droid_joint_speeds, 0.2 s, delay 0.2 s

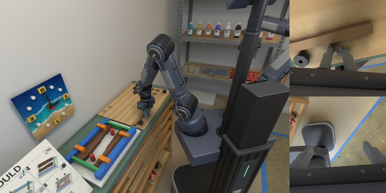R joints -19 -11 -16 100 -23 91 3, 312 -317 1135, 0 0 -100, 0 -100 0, 110. L joints 45 2 6 134 -28 35 14, 237 376 881, -1 0 -100, 52 -85 0, 22. Torso joints 495. Base. Camera -591 507 1591, 82 -12 -56, -20 -98 -7

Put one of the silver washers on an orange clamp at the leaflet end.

[0.00, 0.00, 0.00, 0.00, 0.00, 0.00, 0.00, 0.00, 0.15, -0.43, -0.29, -0.23, 0.38, 0.48, -0.74, 1.00, -0.001, 0.000, 0.000, 0.00]
